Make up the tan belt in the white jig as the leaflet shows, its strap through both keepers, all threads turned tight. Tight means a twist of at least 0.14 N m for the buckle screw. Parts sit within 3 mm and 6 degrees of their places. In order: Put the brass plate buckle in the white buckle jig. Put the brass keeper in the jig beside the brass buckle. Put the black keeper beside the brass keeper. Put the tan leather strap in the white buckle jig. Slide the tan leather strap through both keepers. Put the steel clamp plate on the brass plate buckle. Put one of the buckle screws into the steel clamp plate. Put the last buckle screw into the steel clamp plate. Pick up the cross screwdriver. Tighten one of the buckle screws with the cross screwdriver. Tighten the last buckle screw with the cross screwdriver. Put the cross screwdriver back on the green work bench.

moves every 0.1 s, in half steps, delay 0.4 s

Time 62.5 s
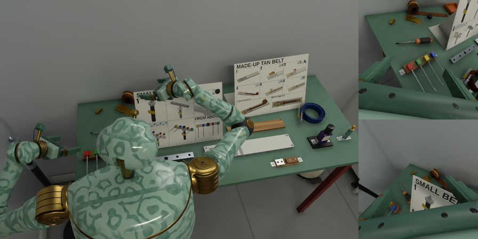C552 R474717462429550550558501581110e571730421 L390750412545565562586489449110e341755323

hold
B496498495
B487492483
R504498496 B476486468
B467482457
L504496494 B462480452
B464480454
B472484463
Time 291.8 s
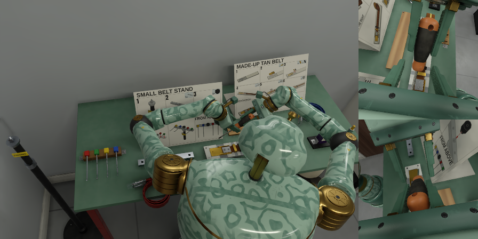C552 R579752444430571488482499598033e657713390 L573756444566574512518501402055e467727418

hold
L500498498500500500488
L500498500
hold
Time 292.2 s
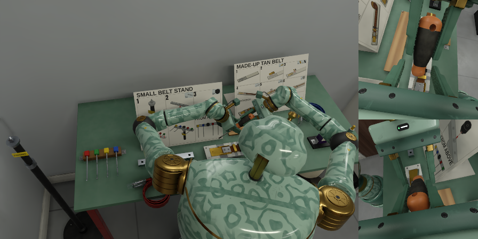C552 R579752444430571488482499598033e657712390 L575759444566574513518501402055e470729418

hold
L500500498500500500489
hold
hold
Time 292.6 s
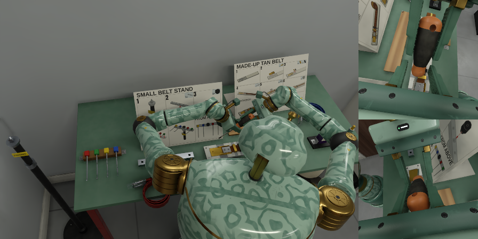C552 R579752444430571488482499598033e657712390 L575759444566574513518501402043e470729418

hold
L500498500500500500467
hold
hold
hold
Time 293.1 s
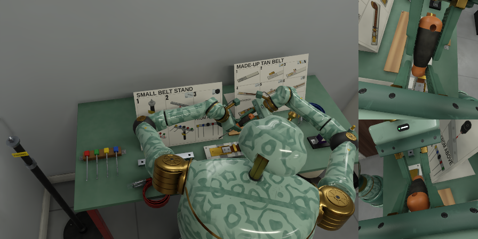C552 R579752444430571488482499598033e657713390 L575759444566574513518501402032e470729418

hold
hold
R498500498500500500532
hold
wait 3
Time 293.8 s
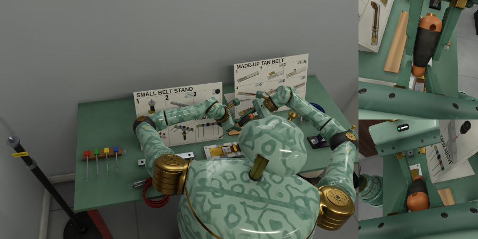C552 R579751444430571488482499598033e657712390 L575759444566574512518501402026e470729418

hold
R504494500
R512488501
R524474504
R538460505
R549450508 L492498497
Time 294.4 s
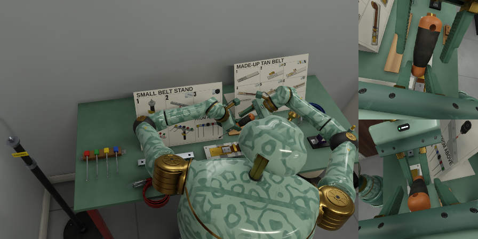C552 R579752444430571488482499598065e657713390 L575759444566574513518501402026e470729418

R551446508 L478500496
R542456506 L450500494
R528468504 L421502489500502502500
R514482501 L397504483500502504500
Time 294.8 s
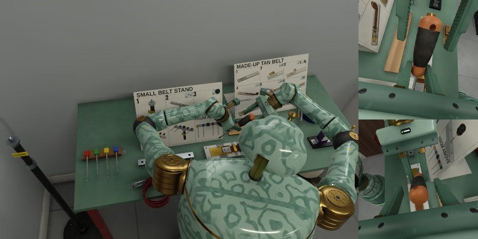C552 R586745445430571488483499598065e660708389 L575759444566574513518501402026e469729418

L381504478497502506500
L374504475497504506500
L375504477497504508500
L373504479497504510500
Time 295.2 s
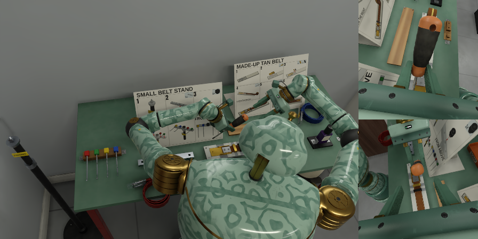C552 R593737447430571488483499598065e662704388 L565759443566574513518501402026e461728414

L373502479497506510500
L373502479499506510500
L371504481499504512500
L371502485497504512500
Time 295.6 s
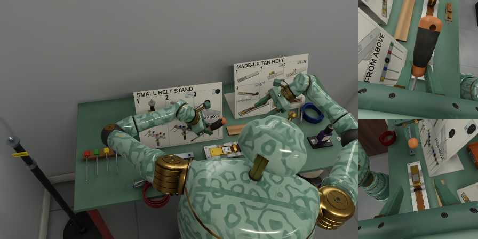C552 R594736447430571488482499598065e662703388 L539760439563577511516501401026e440720400

L371502487497506512500
L370502489497506514500
L368504493497506516500
L366504497497506516500
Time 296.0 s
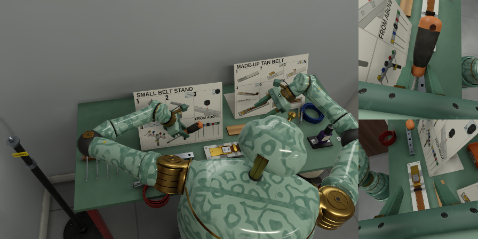C552 R594736447430571488482499598065e662703388 L508761434557582508512501401026e424704378

L368504499498506518500e495476467
L367504505498508520500
L367506511498508522500
L366510517498508524500
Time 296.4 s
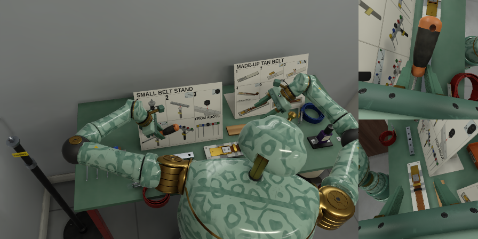C552 R594736447430571488482499598065e662703388 L480761432549587504508501400026e421693367

L367514525500508526500
L375524535499510530500
L381534548501512534500
L401554560501510534500
